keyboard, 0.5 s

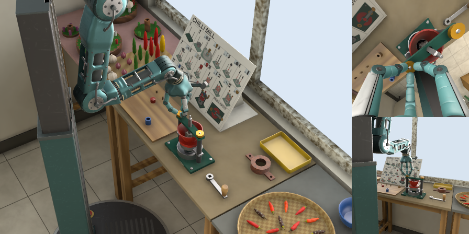R 17 1421 1560, 6 100 -7, -60 -2 -80, 15, tips 0 -15 148, 15 8 150, -14 8 149. Base. Camera 1590, 0 68 73, 100 0 0

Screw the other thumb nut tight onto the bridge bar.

> r5 w1 q1 x15
